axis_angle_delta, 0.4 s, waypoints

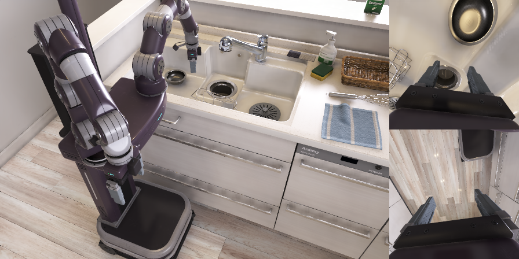R 265 -315 1051, 0 0 -100, 0 100 0, 94. L 49 648 781, 1 3 -100, -34 94 2, 67. Base. Camera 657 -720 1781, -29 65 -71, 92 38 -4

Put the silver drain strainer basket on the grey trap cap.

right position: 0.0 0.0 0.0; rotation: 1.00 -0.09 0.01 0.1
left position: -9.3 -1.1 1.0; rotation: -0.18 0.13 -0.97 4.9; gripper: 6.6
base: 0.0 0.0 0.0
